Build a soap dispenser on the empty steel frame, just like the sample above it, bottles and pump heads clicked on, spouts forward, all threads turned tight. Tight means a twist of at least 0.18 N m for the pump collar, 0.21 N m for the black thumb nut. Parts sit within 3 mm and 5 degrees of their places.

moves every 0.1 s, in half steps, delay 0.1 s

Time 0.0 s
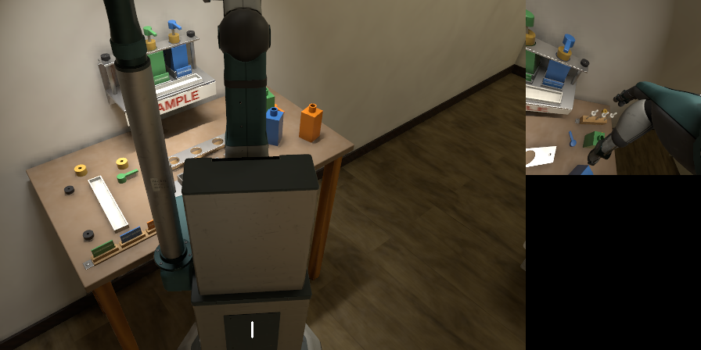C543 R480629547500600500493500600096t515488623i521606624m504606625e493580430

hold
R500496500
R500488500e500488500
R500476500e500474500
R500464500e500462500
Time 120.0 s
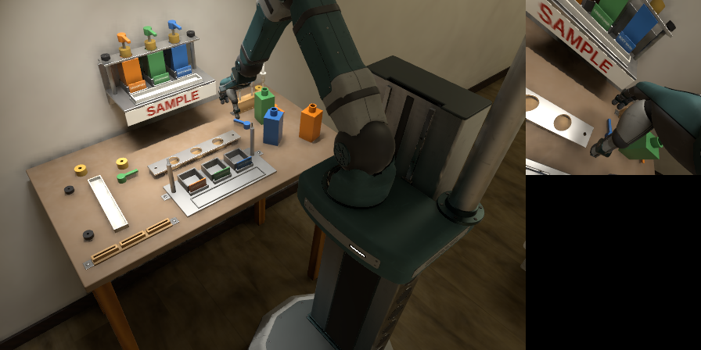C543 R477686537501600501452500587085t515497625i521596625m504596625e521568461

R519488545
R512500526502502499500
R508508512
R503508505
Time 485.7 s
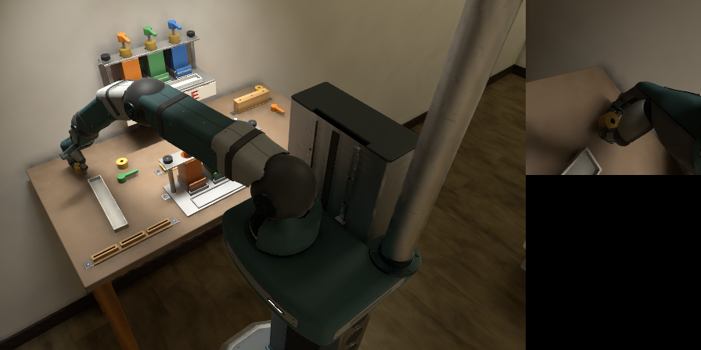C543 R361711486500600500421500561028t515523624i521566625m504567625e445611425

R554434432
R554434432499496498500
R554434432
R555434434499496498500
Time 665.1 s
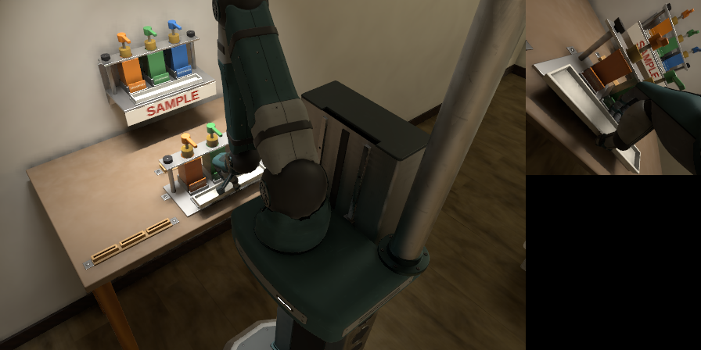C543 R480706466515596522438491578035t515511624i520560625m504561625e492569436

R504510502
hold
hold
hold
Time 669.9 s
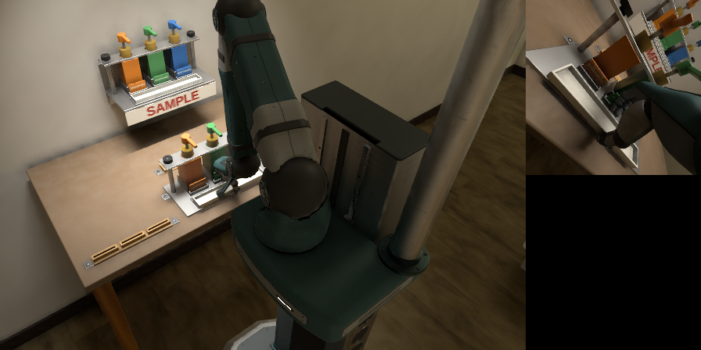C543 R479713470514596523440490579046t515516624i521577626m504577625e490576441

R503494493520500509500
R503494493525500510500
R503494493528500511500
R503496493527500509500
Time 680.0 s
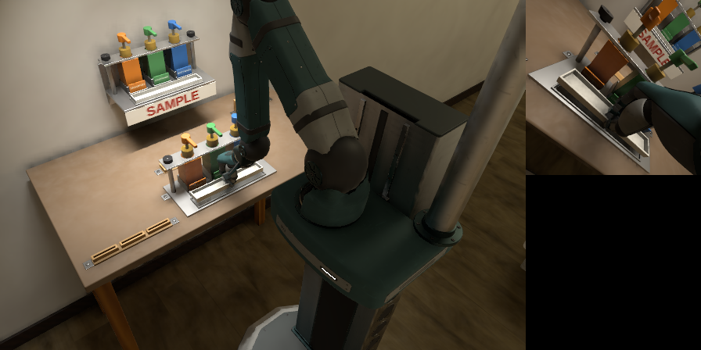C543 R479709468503600502440500580000t515540624i521552625m504553624e499569445

hold
hold
hold
hold
R503496501503500501500
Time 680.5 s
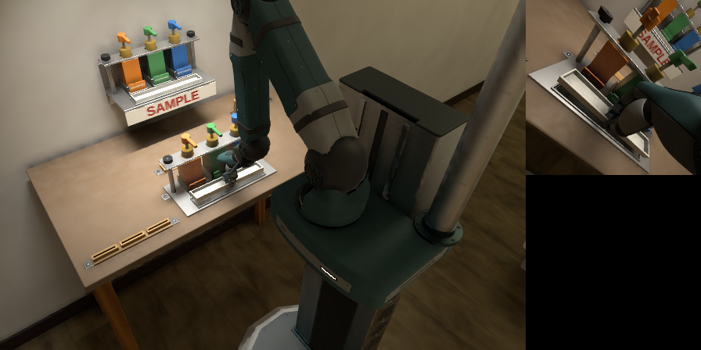C543 R479709468503600502440500580000t515540624i521552625m504553624e499568445

R504494500506500501500
R504496500506500501500
R504498500
R503500501503500501500
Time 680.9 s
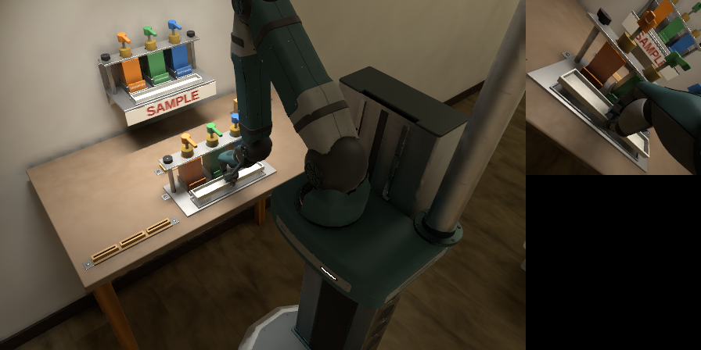C543 R480709469502600505440497580000t515540624i521552625m504553624e499568445

hold
hold
R500498500
hold
hold
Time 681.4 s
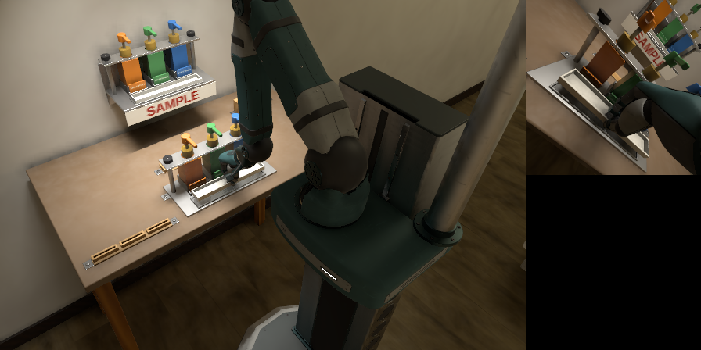C543 R480708469502600506440496580000t515540624i521552625m504553624e499569445

hold
R499506498
R499512498500498500500
R497514499
R500512500
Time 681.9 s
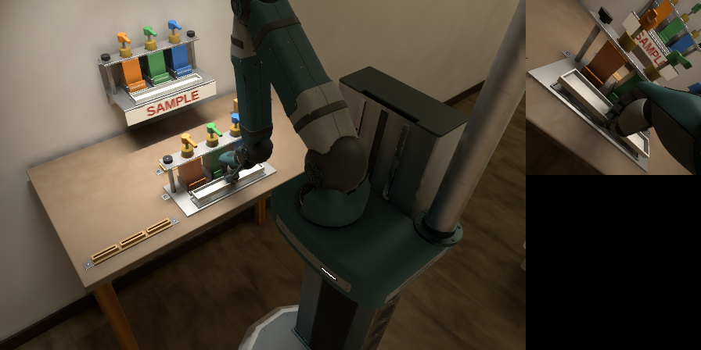C543 R480710468502600506439496579000t515540624i521552625m504553624e499570446

R500510500
R500510500
R500510500
R500510500
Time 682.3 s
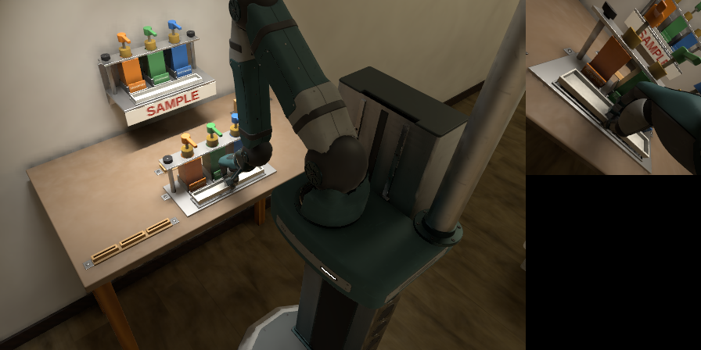C543 R480712469502600506439496579000t515540624i521552625m504553624e498572447

hold
hold
hold
Rt501512496i499493497m501496498
Rt500501500i500499500m500499500
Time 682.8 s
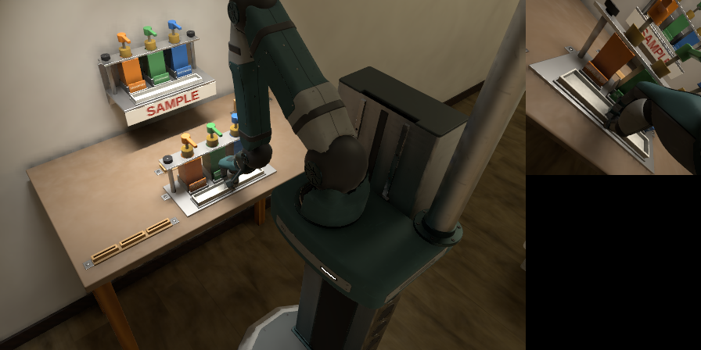C543 R480714469502600506439496579000t515540624i521552625m504553624e497574448

Rt500498500i500502500m500502500
Rt500496500i500504500m499504500
Rt500495500i500506500m500507500
Rt501495499i500506500
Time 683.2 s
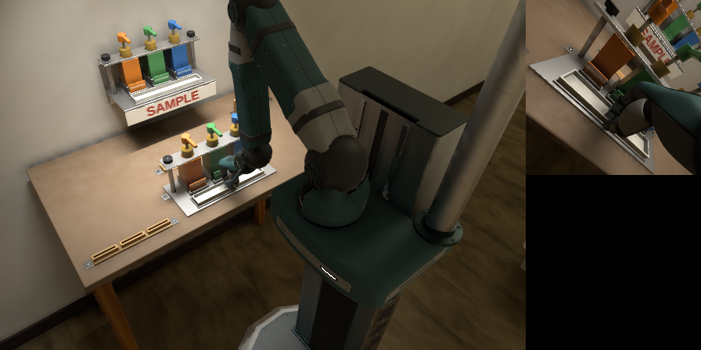C543 R480714469502600506439496579003t515537624i521555625m504555624e497574448

Rt501497500
hold
R502496499
R502484499
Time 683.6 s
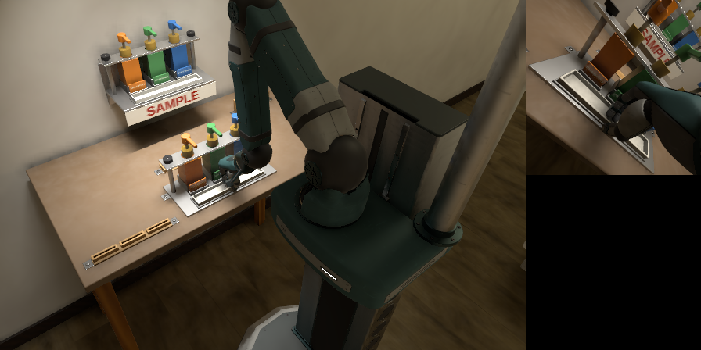C543 R480713469502600506439496579013t515533624i521560625m504561625e497574448

R503474498
R506470491500500500500
R509472487
R506480491
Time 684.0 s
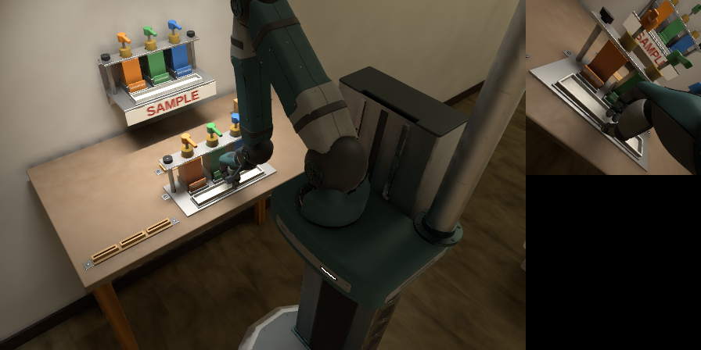C543 R481709468502600506439496579013t515533624i521561625m504561625e499569445

R506488494
hold
hold
R500500500
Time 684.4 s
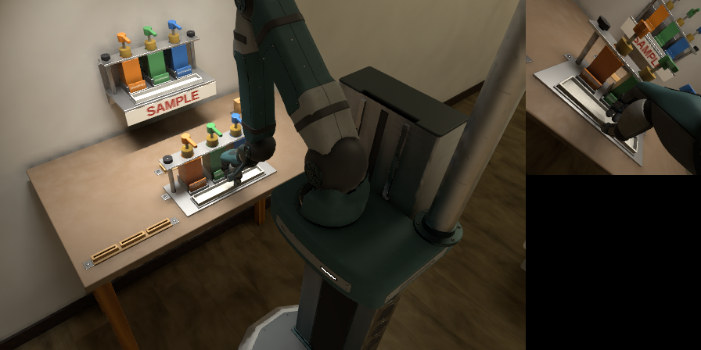C543 R482706466502600507439496579013t515533624i521561625m504561625e501566443

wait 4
B500500497
B500500487
B500500473
B500500459
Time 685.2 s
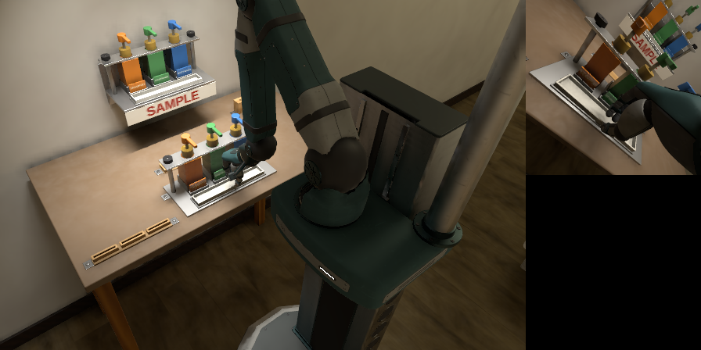C543 R484706468502600506441496581013t515533624i521561625m504561625e501566444

B500500448
R503500501 B500500438
B500500431
B500500427
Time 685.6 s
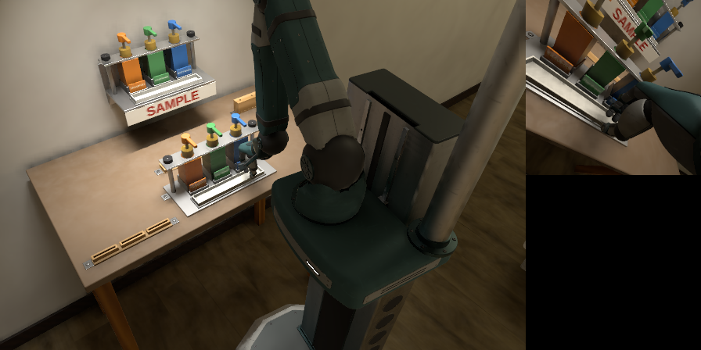C543 R496706478504600506455496589013t515533624i521561625m504561625e509566450

B500500425
B500500426
B500500431
B500500438
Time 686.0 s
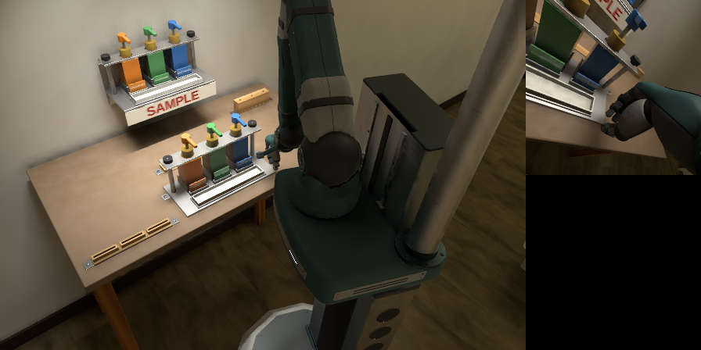C543 R515706487505600505476496597013t515533624i521561625m504561625e521566458

B500500446
B500500457
R500500500 B500500471
B500500486
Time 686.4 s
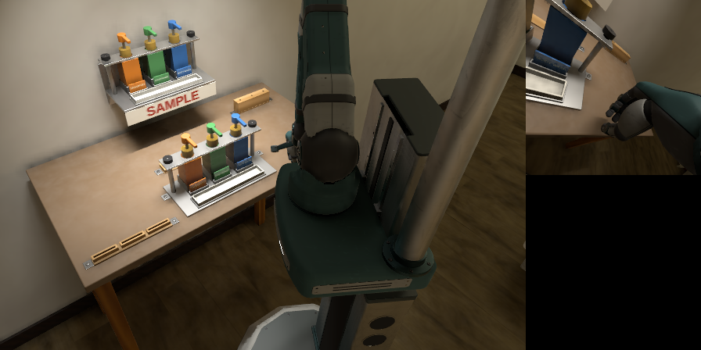C543 R528706491505600504491496600013t515533624i521561625m504561625e531566461

R497500499
hold
hold
hold
Rt500492500i500508500m500508500
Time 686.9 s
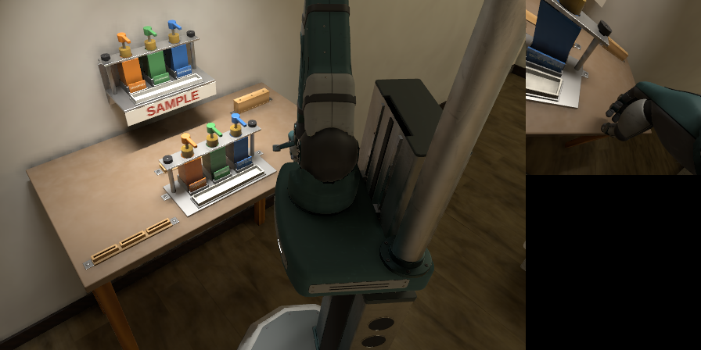C543 R529706491505600504492496600013t515533624i521561625m504561625e532566462

Rt500480500i500520500m500518500
Rt500470500i500530501m500530501
Rt500466500i500535500m500536501
Rt500475499i500526499m500528500
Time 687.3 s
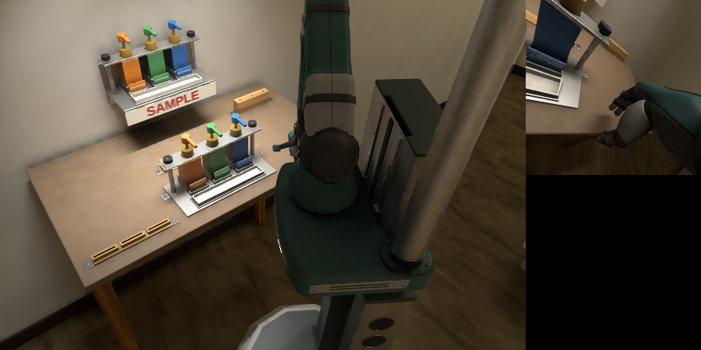C543 R529706491505600504492496600060t515510625i521585626m504584626e532566462

Rt500484498i500514498
hold
hold
hold
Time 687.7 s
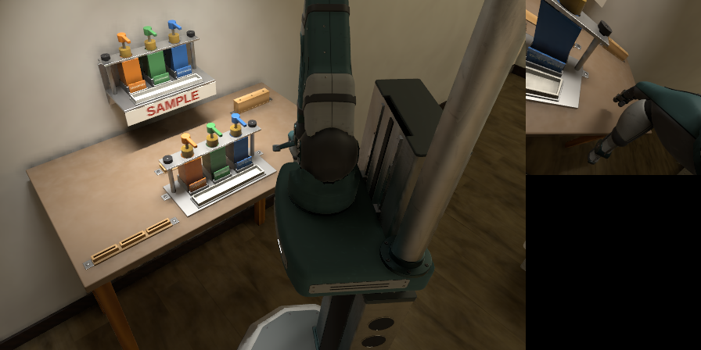C543 R529706491505600504492496600096t515489623i521605624m504606625e532566462

hold
hold
hold
hold
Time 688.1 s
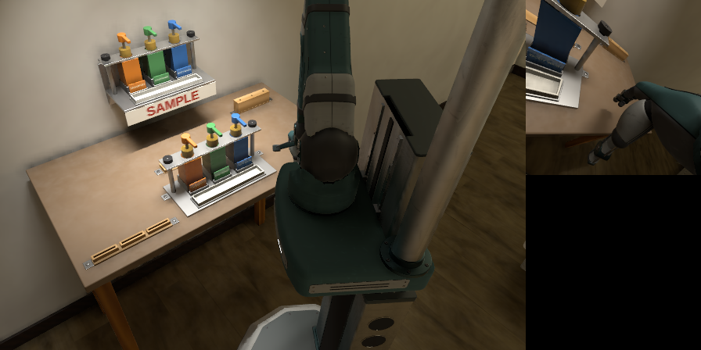C543 R529706491505600504492496600096t515488623i521605624m504606625e532566462

hold
hold
hold
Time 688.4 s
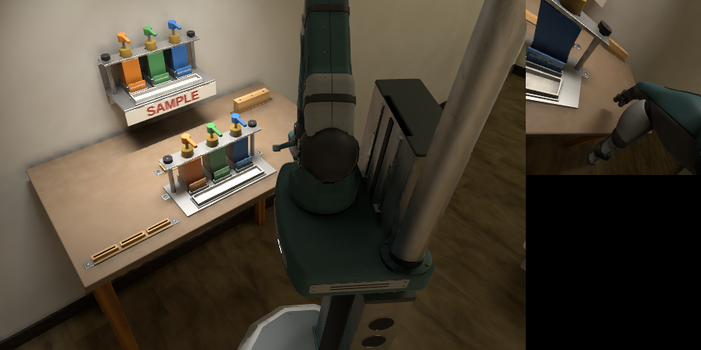C543 R529706491505600504492496600096t515488623i521605624m504606625e532566462

hold
hold
hold
hold
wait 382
done
